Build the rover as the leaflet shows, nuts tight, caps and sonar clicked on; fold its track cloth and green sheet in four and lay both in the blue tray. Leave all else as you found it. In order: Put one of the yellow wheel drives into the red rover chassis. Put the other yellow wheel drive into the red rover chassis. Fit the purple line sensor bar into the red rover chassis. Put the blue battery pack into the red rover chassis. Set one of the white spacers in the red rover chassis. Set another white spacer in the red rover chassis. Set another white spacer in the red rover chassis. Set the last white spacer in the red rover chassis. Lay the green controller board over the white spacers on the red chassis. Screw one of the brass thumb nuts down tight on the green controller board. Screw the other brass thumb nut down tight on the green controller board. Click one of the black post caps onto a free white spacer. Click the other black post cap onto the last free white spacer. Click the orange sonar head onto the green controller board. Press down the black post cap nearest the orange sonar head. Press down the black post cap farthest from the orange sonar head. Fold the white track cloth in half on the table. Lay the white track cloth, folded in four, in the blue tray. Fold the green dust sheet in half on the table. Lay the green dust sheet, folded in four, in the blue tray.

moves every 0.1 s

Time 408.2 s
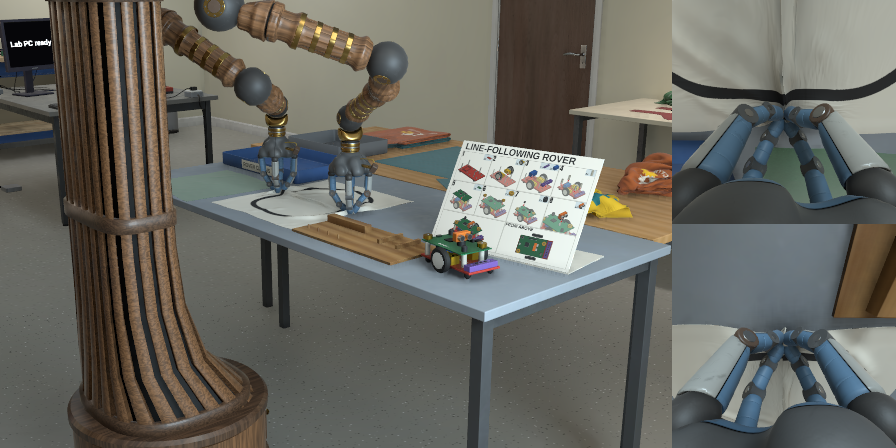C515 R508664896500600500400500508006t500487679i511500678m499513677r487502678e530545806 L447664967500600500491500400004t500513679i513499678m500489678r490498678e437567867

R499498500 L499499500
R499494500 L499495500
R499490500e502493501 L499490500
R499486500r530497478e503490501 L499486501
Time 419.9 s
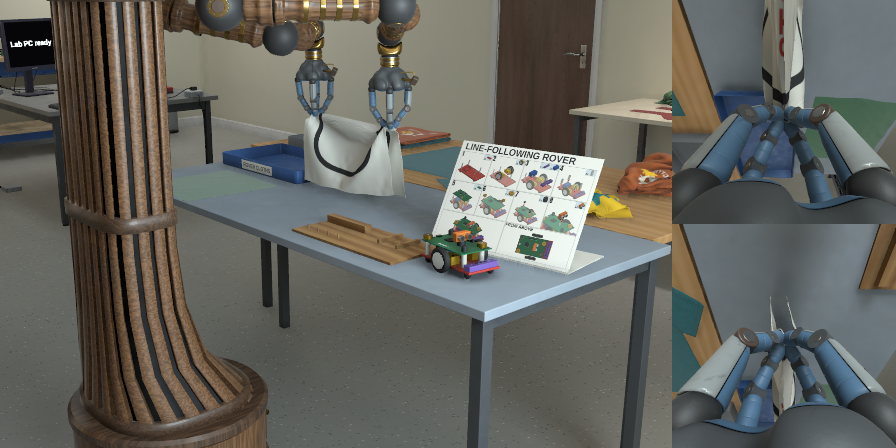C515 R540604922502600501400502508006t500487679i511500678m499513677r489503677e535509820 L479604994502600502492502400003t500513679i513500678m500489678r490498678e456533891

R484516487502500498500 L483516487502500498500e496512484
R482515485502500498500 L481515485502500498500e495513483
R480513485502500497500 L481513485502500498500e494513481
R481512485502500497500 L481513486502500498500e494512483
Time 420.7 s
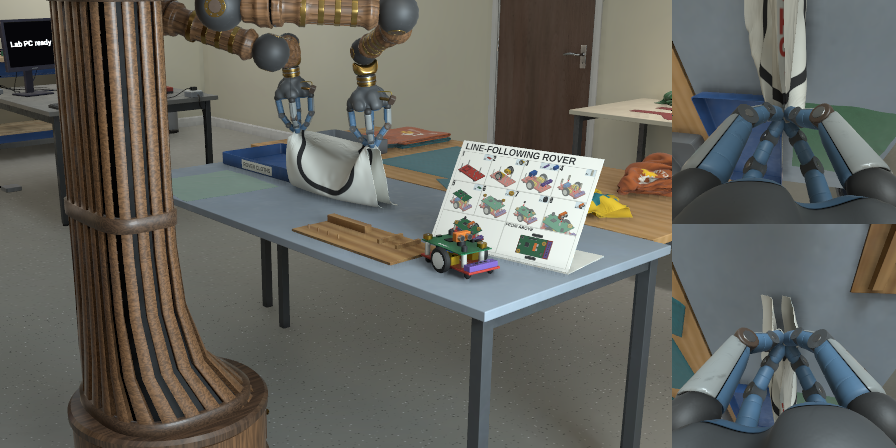C515 R525616909509599508401509509006t500487679i511500678m499513677r489503677e536514807 L463616981509599508492509401003t500513679i513500678m500489678r490498678e450543873

R481511484502500498500 L481511485502500498500
R481512485502500498500 L481512485502500498500
R481512485502500498500 L481513485502500498500
R481513485501500497500 L481513485502500498500
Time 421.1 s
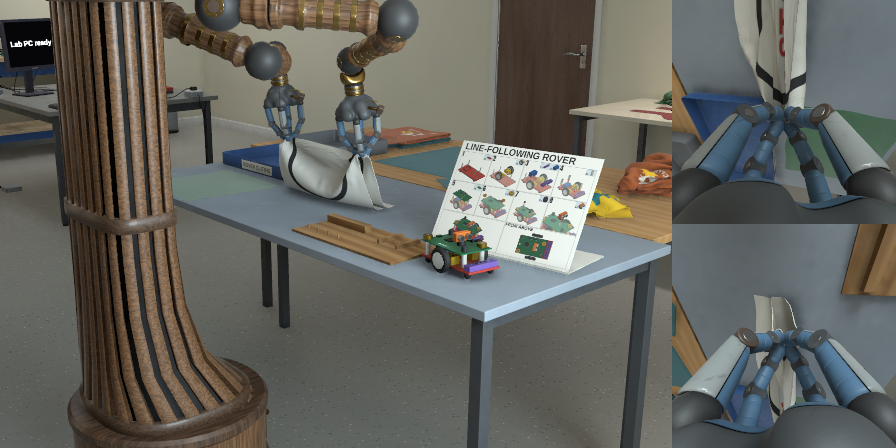C515 R517622902513599511401512509006t500487679i511500678m499513677r489503677e536518801 L456621975513598511492513401003t500513679i513500678m500489678r490498678e445548864

R482513486501500497500 L481514486501500498500
R481513486502500498500 L482514486501500498500
R481514486502500498500e498510491 L482514486502500498500i467500476e489508483
R482515485502500497500 L482514486502500497500e489508483
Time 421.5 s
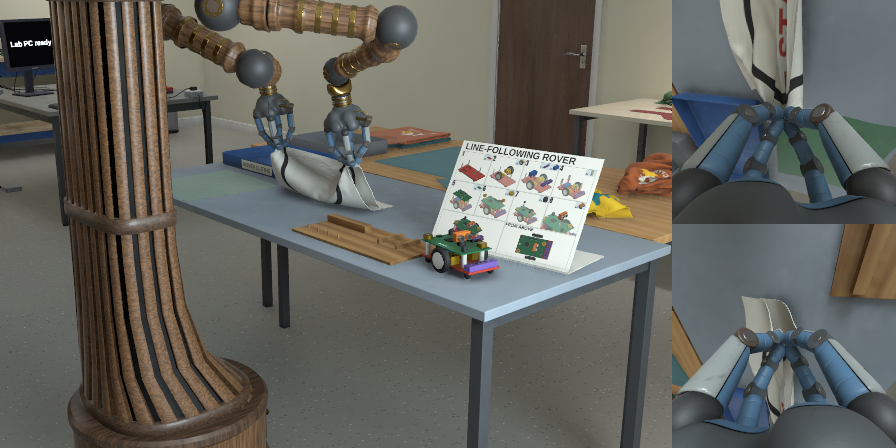C515 R509628896517598514402515510006t500487679i511500678m499513677r489503677e535523797 L448628968516598514493516402003t500513679i513500678m500490678r490498678e440553855

R483514486502500497500 L482515486502500497500e488509484
R483514486502500497500 L482515486502500498500
R482515486502500497500 L482515486502500498500
R482515486502500497500 L482515486502500497500
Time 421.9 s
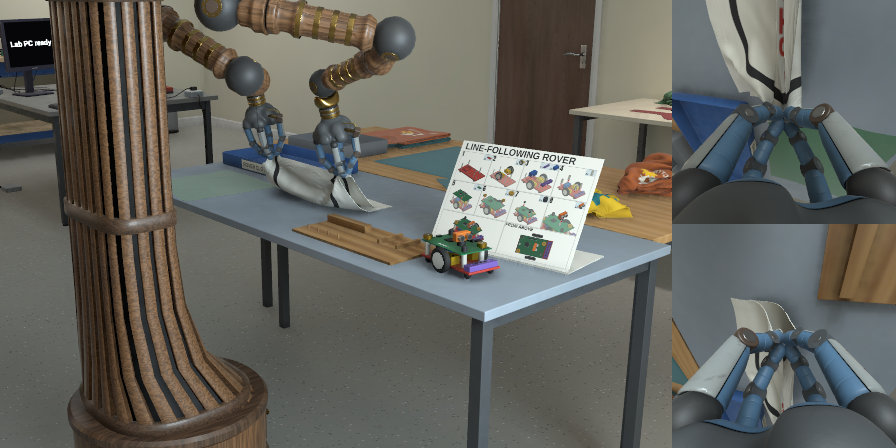C515 R502635890521596517402519510006t500487679i511500678m499513677r489503677e533529793 L441635962520596518493519402003t500513679i513500678m500490678r490498678e434557847

R483515486502500497500 L483516486502500497500
R483515486502500497500 L483516487502500498500
R483516487502500498500 L483516487502500498500
R483516487502500498500 L483516487502500497500
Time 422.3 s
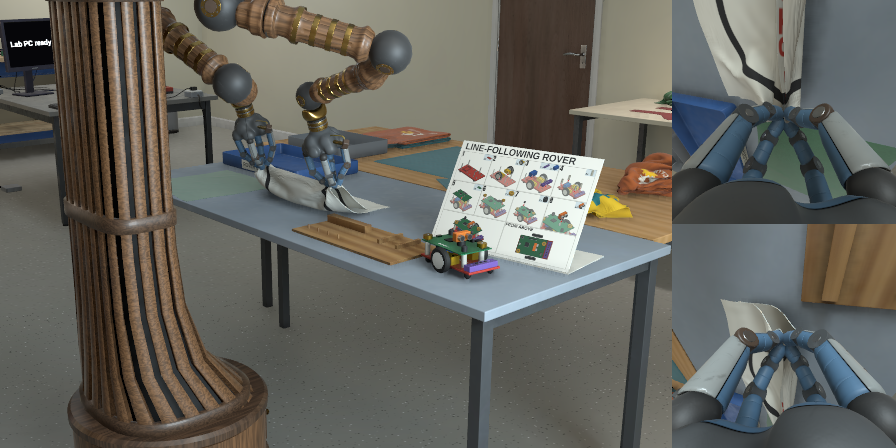C515 R495642884524595520403522511006t500487679i510500678m499513677r489503677e531537789 L434642956524595521494523403003t500513679i513500678m500490678r490498678e426561840

R483517486502500497500 L483516487502500497500
R483517486502500497500 L483517487502500497500
R483516487502500497500 L483517487502500498500
R484516487502500497500 L484517487502500498500
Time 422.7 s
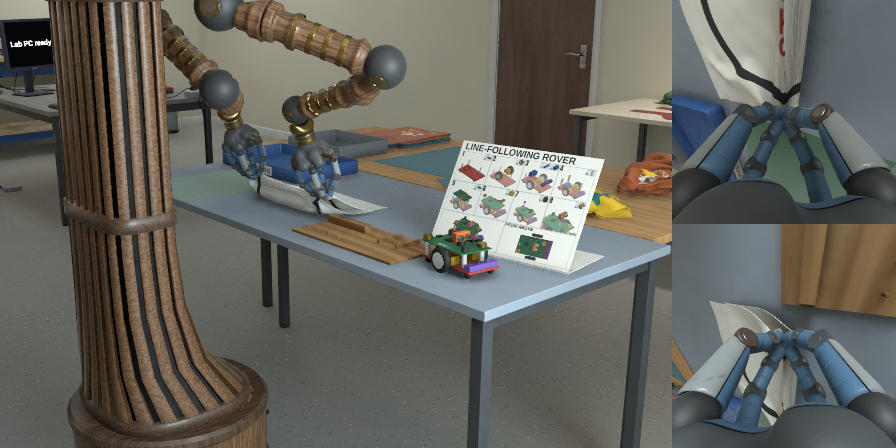C515 R488650878528593524404526512006t500488679i510500678m499513677r489503677e528546786 L427650951528593524495526404003t500513679i513500678m500490678r490498678e418565833

R484517487502500497500 L484517488502500498500
R484518488502500497500 L484518488502500497500
R484518488502500497500 L484518488502500497500
R485517488502500498500 L484517488
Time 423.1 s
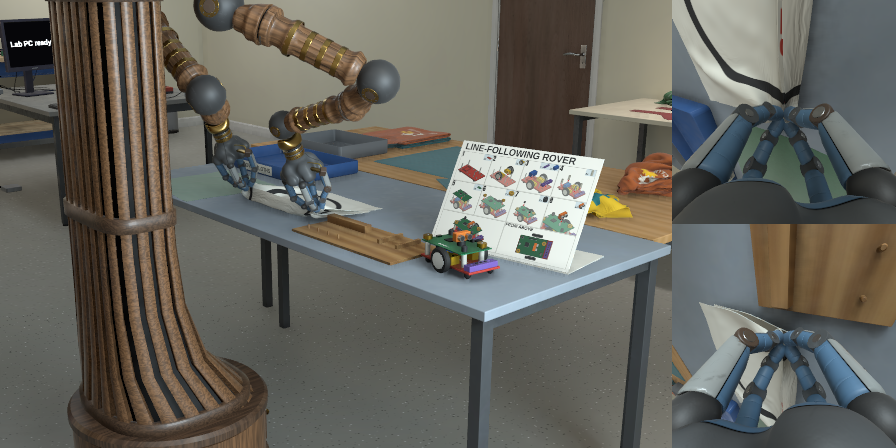C515 R482658873532591527405530513006t500488679i510500678m499513677r489503677e524555783 L421658945532591527497529404003t500513679i513500678m500490678r490498678e410568827

R488513490 L486513490501500499500e494498493
R491509492 L490509492e502494497
R494504496 L495505496e504495500
hold
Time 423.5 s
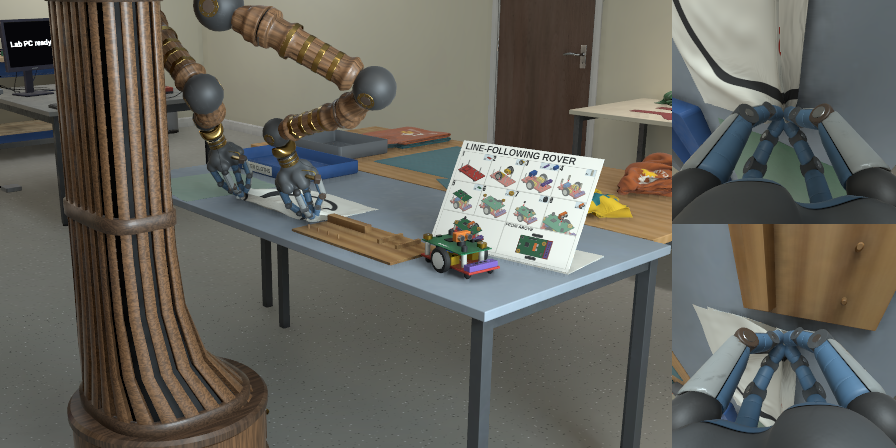C515 R479661870532591527405530513006t500488679i510500678m499513677r489503677e521558781 L418661943532590528497530405003t500513679i513500678m500490678r490498678e408567825

hold
hold
hold
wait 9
R503494503501500498500 L503494503501500499500
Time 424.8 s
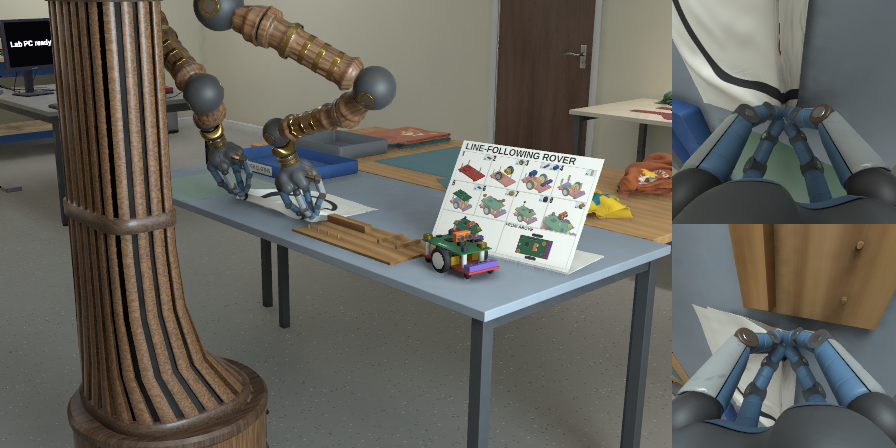C515 R479661871532591527405530513006t500488679i510500678m499513677r489503677e521558782 L418661943532591527497530405003t500513679i513500678m500490678r490498678e409567826

R508487507502500497500 L508487507
R514480512503500496500 L514480512502500498500
R518475516504500495500 L518475516503500496500
R520473517504500495500 L520474518503500496500
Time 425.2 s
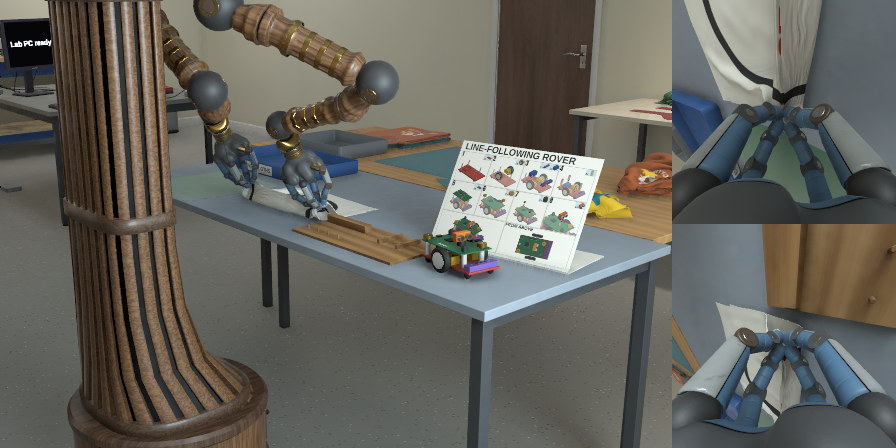C515 R485653876537587531407534514006t500488679i510500678m499513677r489503677e524554782 L424653948535589530498533406003t500513679i513500678m500490678r490498678e412565827

R520474518504500495500 L520474518503500496500
R521476519504500495500 L521475519503501496500
R521476519504500495500 L521476519502501497500
R521477519504500496500 L522477520502500497500
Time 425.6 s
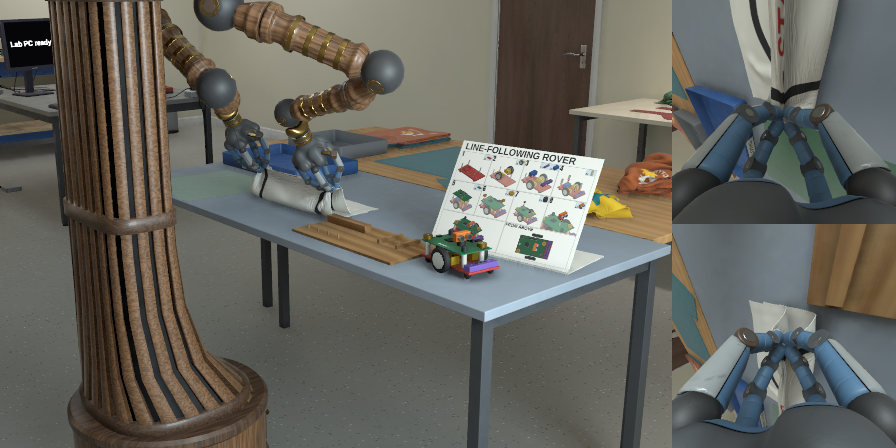C515 R495642884543583536410540516006t500488679i510500678m499513677r489503677e527548784 L434642956539586533499536407003t500513679i513500678m500490678r490498678e418563831

R522478520503500496500e506487502 L522478520503500496500
R523478521503500496500e505488503 L522479520503500496500
R523478521503500496500 L523479521503500497500
R522479520503500497500 L523479521503500497500
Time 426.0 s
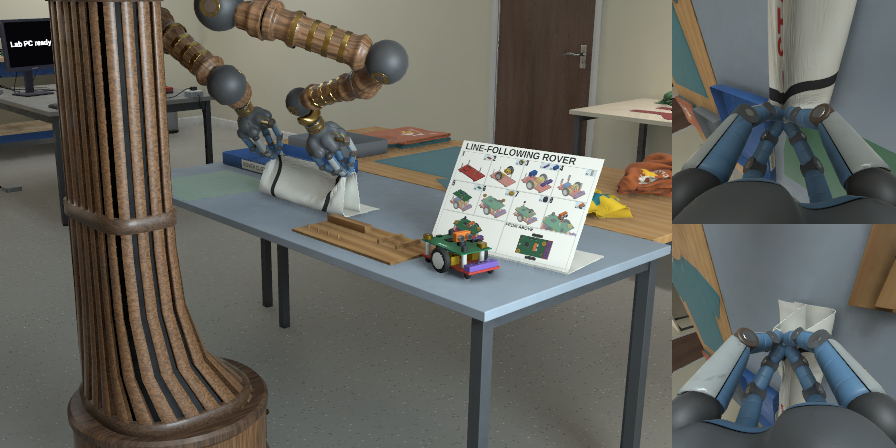C515 R506633893547579539412544518006t500488679i510500678m499513677r489503677e529542786 L445632965543583536501540408003t500513679i513500678m500490678r490498678e424562837

R523479521503500497500 L523480521503500496500
R524479521503500496500 L523480521503500496500
R523480521503500496500 L523480521503500497500
R523481521503500497500 L523481521502500497500
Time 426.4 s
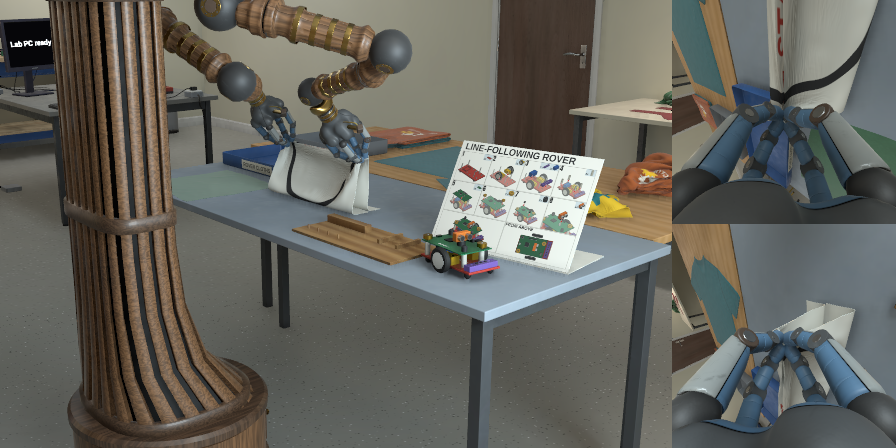C515 R517624903551575542414547520006t500488679i510500678m499513677r489503677e531536789 L456624975546579539502543410003t500513679i513500678m500490678r490498678e429560844

R523481522503500497500 L523481522502500497500
R524480522503500497500 L524481522503500497500
R524481521502500497500 L524481521503500497500e514491517
R524482521502500497500 L524482521502500497500e515490518
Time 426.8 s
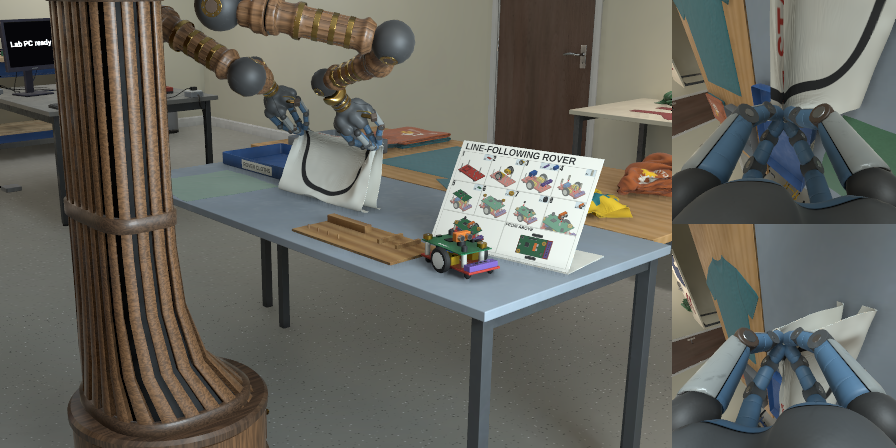C515 R529616912554572545416549522006t500488679i510500678m499513677r489503677e533530793 L468615984549576542504546411003t500513679i513500678m500490678r490498678e436557851

R524483522503499497500 L524483522502500497500e513492519
R525483522503500497500 L524483523503500497500e512493519
R524484522502500497500 L524484522502500497500
R524484523502500497500 L524485522502500498500
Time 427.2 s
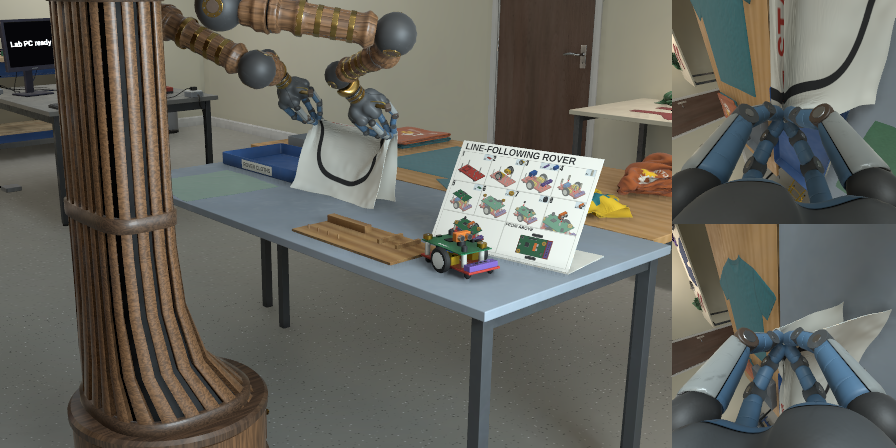C515 R541609922556568547418552523006t500488679i510500678m499513677r489503677e534526797 L479608994552573543506548412003t500513679i513500678m500490678r490498678e442553860

R525484523502500498500 L525485523502500498500
R526485523502500498500e502490514 L525486523
R525486523 L525486523502500498500
R525486523501500498500 L525486523502500498500e510490522
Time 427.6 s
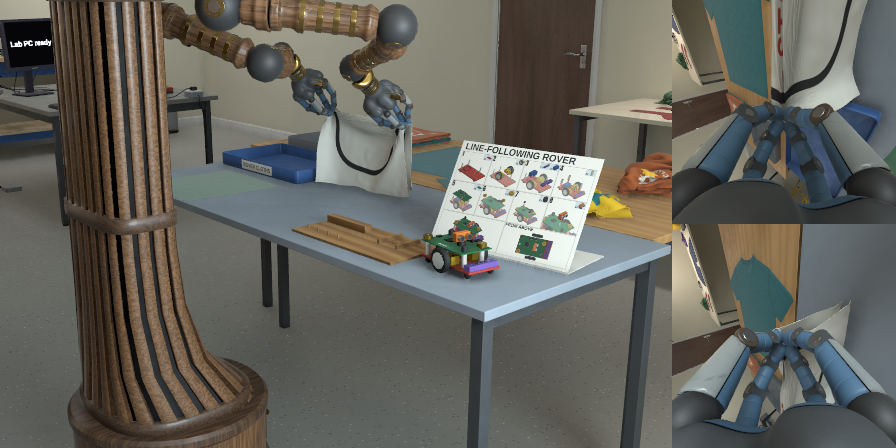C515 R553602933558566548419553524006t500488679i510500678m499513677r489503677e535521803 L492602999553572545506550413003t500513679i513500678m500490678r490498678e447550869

R524487522502500498500 L525487522501500498500e511487523
R520490518 L520489518501500498500
R514493512501500499500 L513493512501500498500
R506495506 L506496506
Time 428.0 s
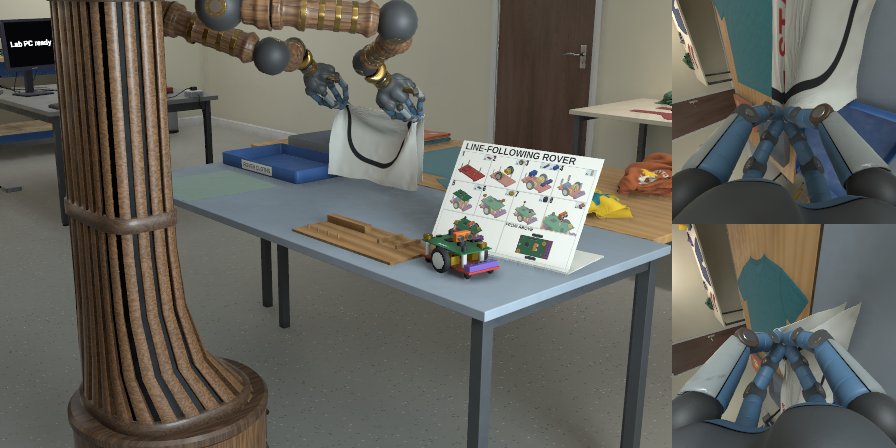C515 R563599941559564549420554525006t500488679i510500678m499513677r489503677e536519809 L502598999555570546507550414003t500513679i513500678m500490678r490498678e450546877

R500497501 L500498502
hold
hold
hold
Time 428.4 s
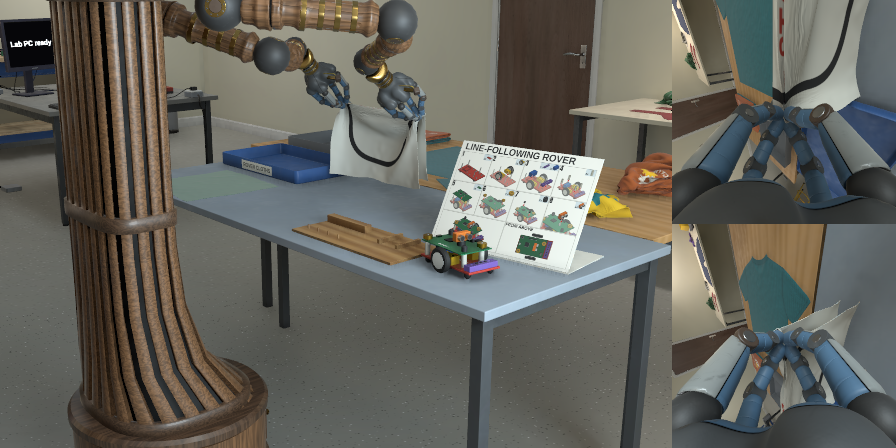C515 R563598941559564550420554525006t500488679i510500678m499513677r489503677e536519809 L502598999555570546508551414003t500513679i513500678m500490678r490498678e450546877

hold
hold
hold
hold
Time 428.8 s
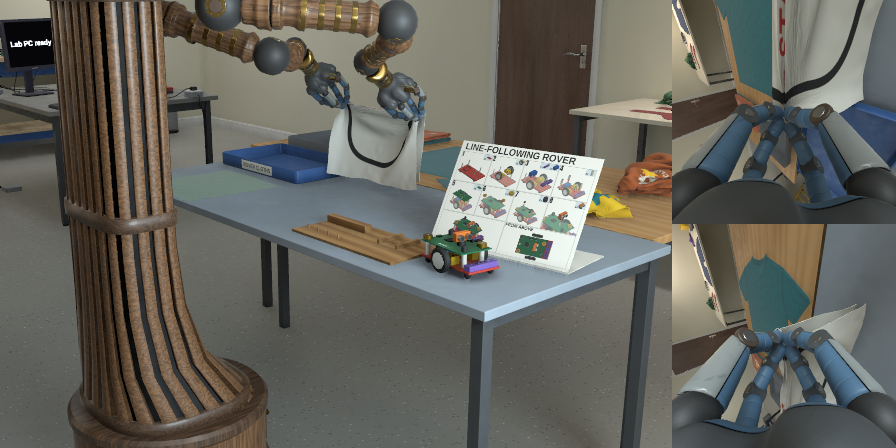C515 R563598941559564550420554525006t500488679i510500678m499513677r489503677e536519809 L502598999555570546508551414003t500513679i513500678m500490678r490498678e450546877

hold
hold
hold
hold
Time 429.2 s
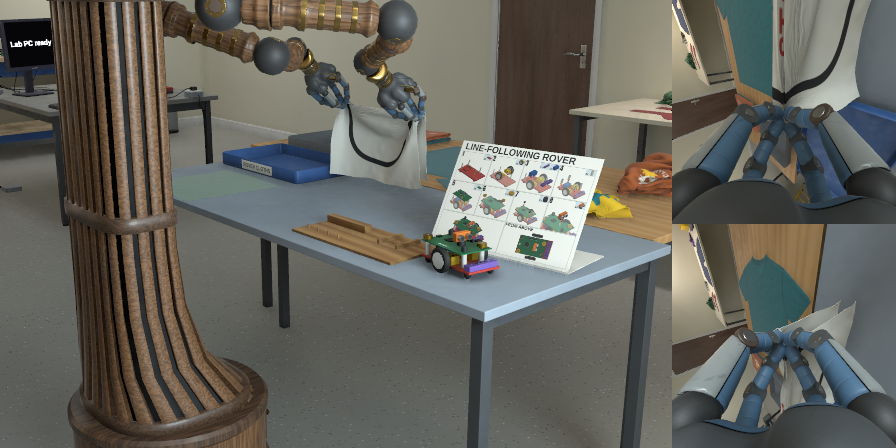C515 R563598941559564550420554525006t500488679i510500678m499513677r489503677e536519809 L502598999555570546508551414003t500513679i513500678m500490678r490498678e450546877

hold
hold
hold
hold
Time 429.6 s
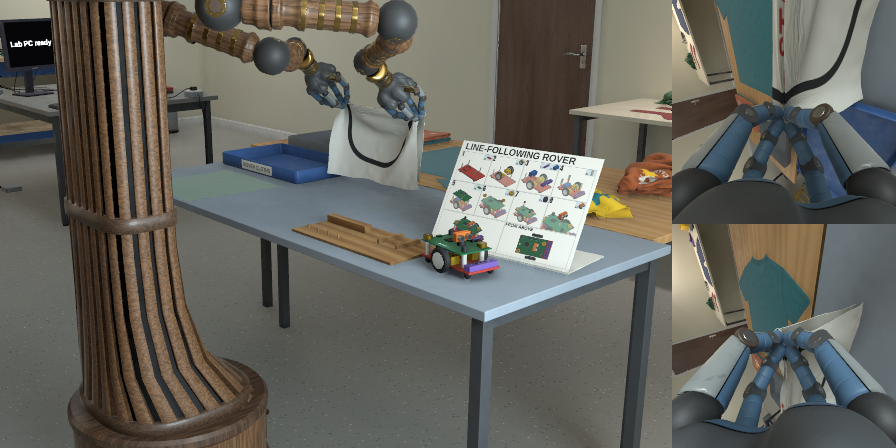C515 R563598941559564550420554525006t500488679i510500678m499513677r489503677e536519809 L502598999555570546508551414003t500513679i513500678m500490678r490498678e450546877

hold
hold
hold
hold
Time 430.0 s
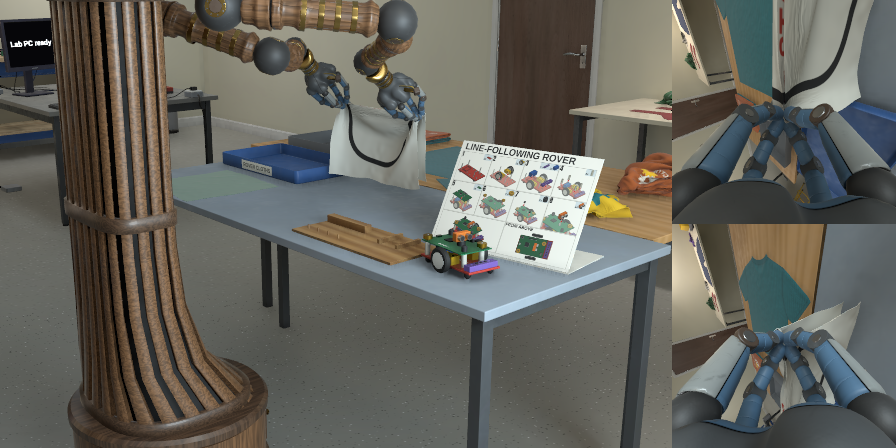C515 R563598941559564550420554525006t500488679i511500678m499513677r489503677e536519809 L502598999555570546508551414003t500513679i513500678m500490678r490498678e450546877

R495502498 L495502497
R492507494 L492507494
R488511491 L488511491
R485513488 L485513489
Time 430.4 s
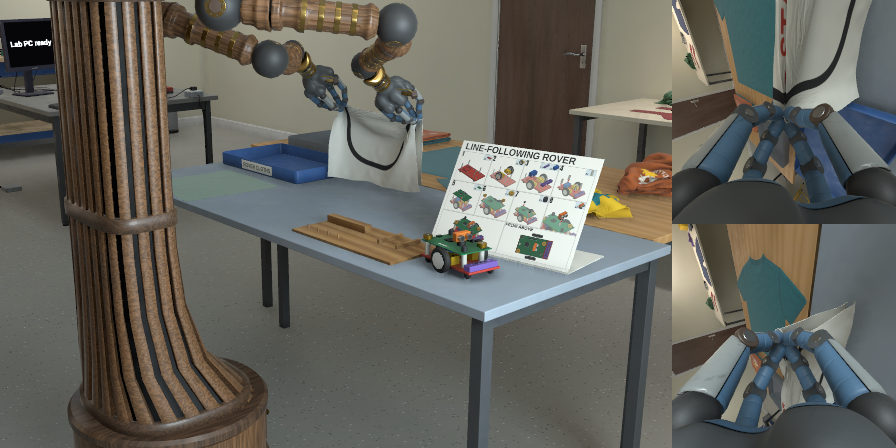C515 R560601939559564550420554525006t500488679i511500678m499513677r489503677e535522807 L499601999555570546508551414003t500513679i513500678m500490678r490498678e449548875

R484513487 L484515488
R484514488 L483514488e493510489
R483513488 L483513487e493509489
R483512487 L482512487e493509489
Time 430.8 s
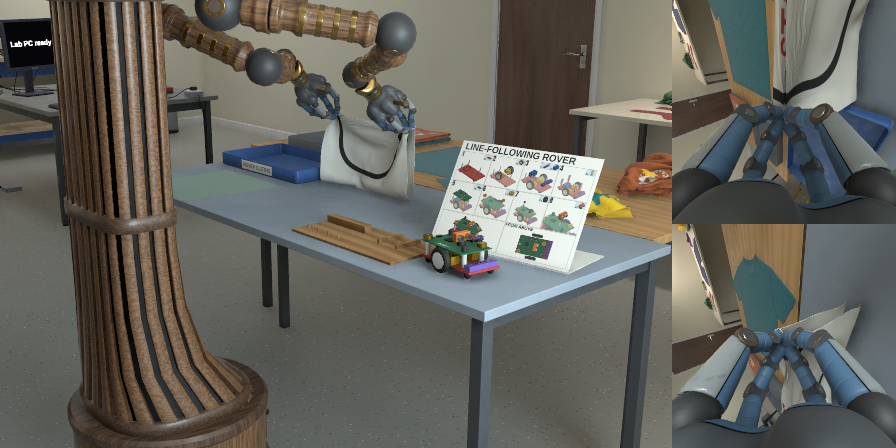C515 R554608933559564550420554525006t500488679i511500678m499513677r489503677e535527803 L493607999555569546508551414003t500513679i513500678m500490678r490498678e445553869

R482511486 L482512487e492509488
R482511486 L482511487
R483510486 L482511486
R482511486 L482511486
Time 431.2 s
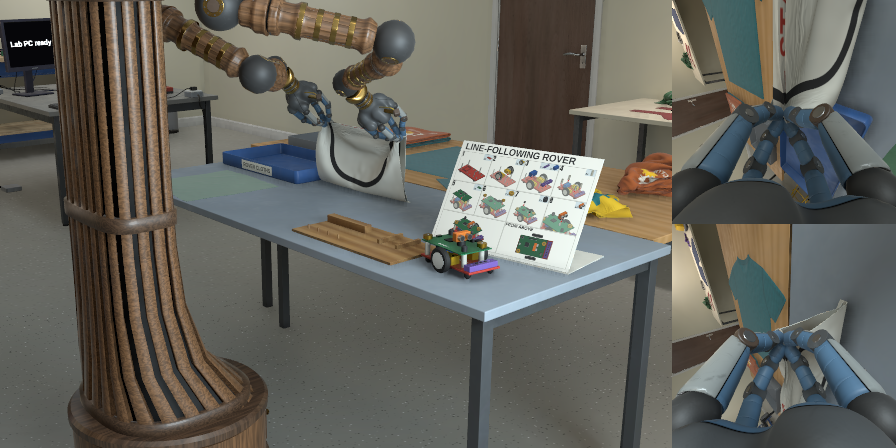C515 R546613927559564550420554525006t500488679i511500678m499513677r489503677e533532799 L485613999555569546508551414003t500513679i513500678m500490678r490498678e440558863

R482511486e498508493 L482511486
R483511486 L483511486
R483512486 L483512487
R483512487499500500500 L483513487
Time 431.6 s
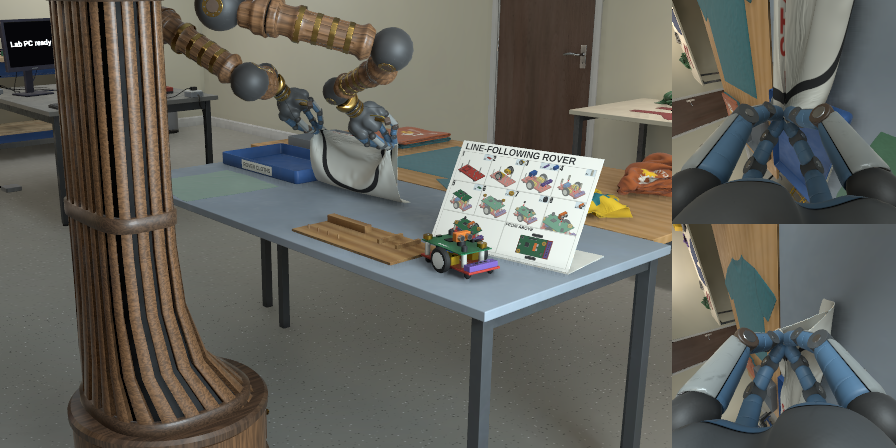C515 R539618921559564550420554525005t500488679i511500678m499513677r489503677e532536795 L478618993555569546508551414003t500513679i513500678m500490678r490498678e435563857

R483512487 L483513487500500501500e492505489
R483512487 L483513487499500501500
R483513487500500501500 L484513487
R483513487 L483513487
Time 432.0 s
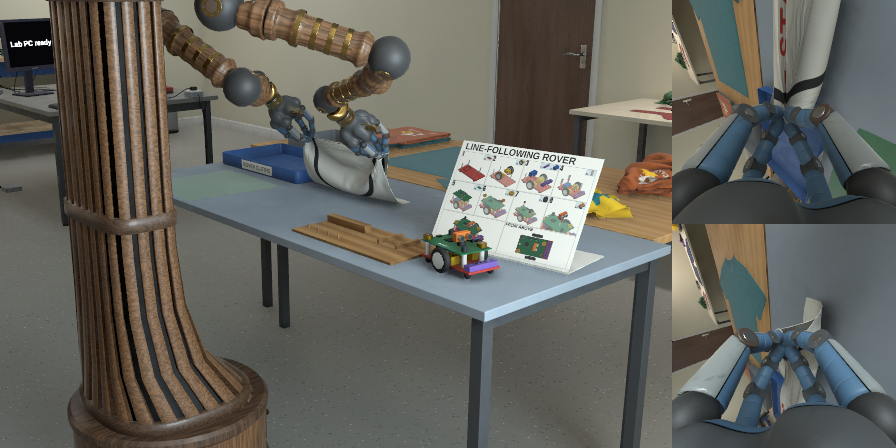C515 R532624915558564549420554525005t500488679i511500678m499513677r489503677e530542792 L471624987555570546507550414003t500513679i513500678m500490678r490498678e431566851

R484513487499500500500 L483513487
R484513487 L483514487499500501500
R484514487499500501500 L484514488
R484513488 L484514488499500501500
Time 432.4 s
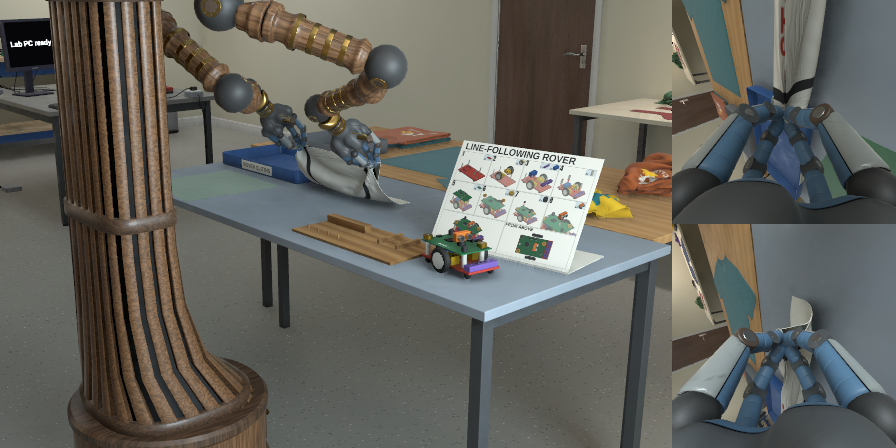C515 R525631909558565549419554524005t500488679i511500678m499513677r489503677e528546789 L464630981554571545507550414003t500513679i513501678m500490678r490498678e425569846

R484514488499500501500 L484515487
R484514488 L484515487499500501500
R484514488499500501500 L484515488
R484514487499500501500 L485514488499500501500
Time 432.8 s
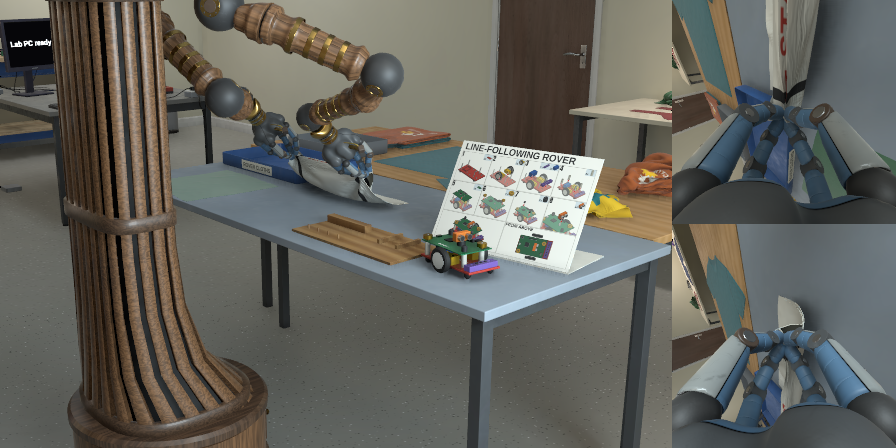C515 R518637904557567548418553524005t500488679i511500678m499513677r489503677e526551787 L457637976553572545506549413003t500513679i514501678m501490677r490499678e419572841

R485515487499500501500 L484515488
R485515488499500501500 L485515488499500501500
R484515488499500501500 L485515488499500501500
R485515489499500501500 L485516488499500501500
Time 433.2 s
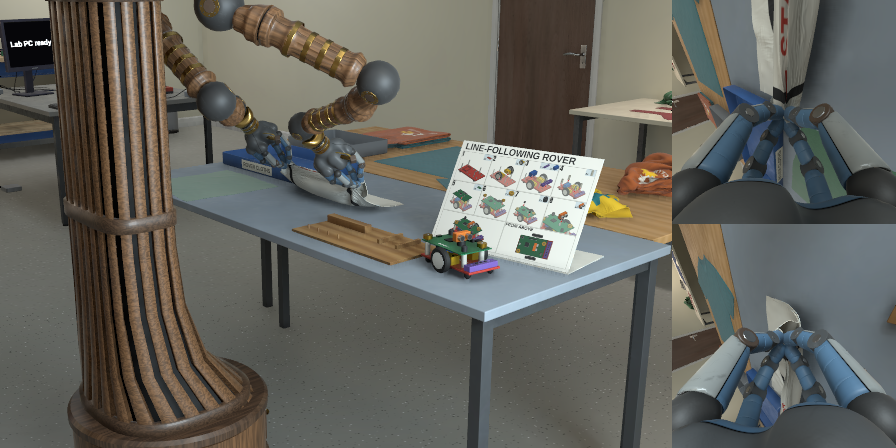C515 R512644898556568547417551523005t500488679i511500678m499513677r489503677e523556784 L451644970552573544506548413003t500513679i514501678m501490677r490499678e414574837

R486516488498500501500 L485517489499500502500
R486516489498500501500 L485516489498500502500
R486516489498500502500 L486517489498500502500
R486516489498500503500 L486517490498500502500
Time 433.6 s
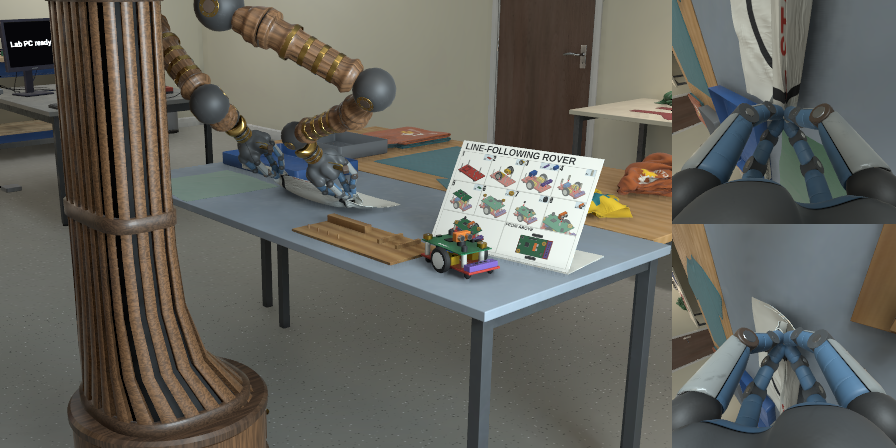C515 R506652893554571546416550522005t500488679i511500678m499513677r489503677e521560783 L445652965550575542505547412003t500513679i514501678m501490677r490499678e410575834

R486517489498500503500 L486517490498500503500
R486516490497500502500 L486516490498500503500
R489512492498500502500 L489513491498500502500
R492508494499500502500 L492509493
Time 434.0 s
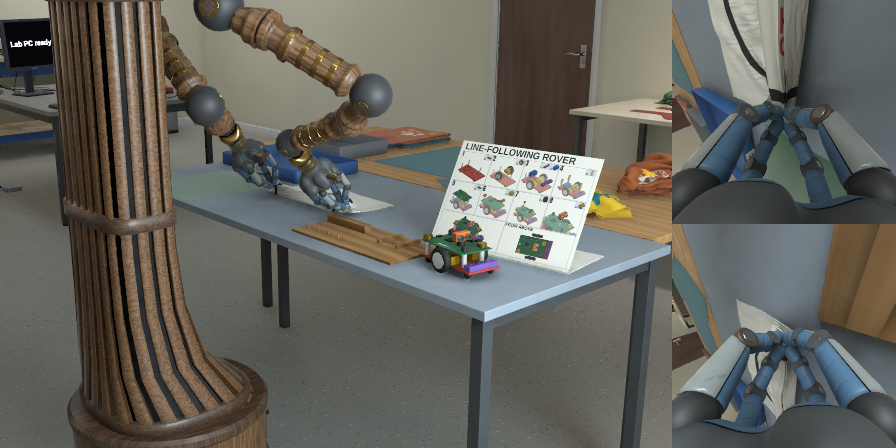C515 R501659889551574544414548520005t500488679i511500678m499513677r489503677e519563782 L439659961548578540503544410003t500513679i514501678m501490677r490499678e408576833

R495504496499500501500 L495504496499500501500
hold
hold
hold
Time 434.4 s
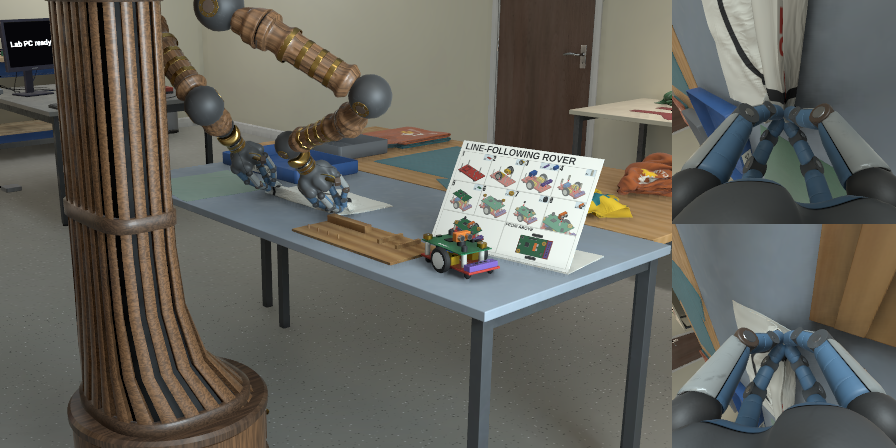C515 R500660888551575543414547520005t500488679i511500678m499513677r489503677e519563782 L438660960547579540503544410003t500513679i514501678m501490678r490499678e408575832

hold
L498500500
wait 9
Li467499476m499531477
Rt500518488i475500482m501477484r522497484 Lt500482487i474499481m499524482r525501481
Rt500503495i494500493m501494494r505497494 Lt500497495i492499493m499505494r506501493
